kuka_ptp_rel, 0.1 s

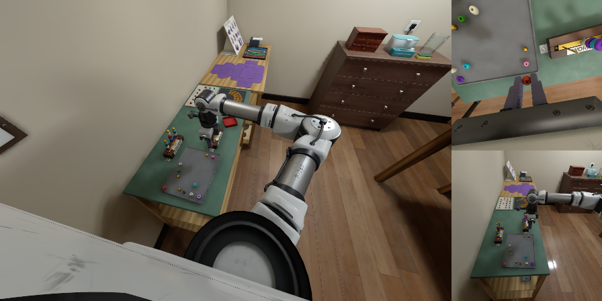R joints 29 92 -93 108 -88 87 -11, 675 205 127, 0 0 -100, 100 -1 0, 16. Torso joints 637. Base. Camera 243 19 662, 60 16 -79, 25 -97 0

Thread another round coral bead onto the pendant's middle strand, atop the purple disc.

PTP_REL {A1 -1.48, A2 0.78, A3 0.88, A4 -3.93, A5 1.03, A6 0.97, A7 -2.40}
GRIP(11.5)
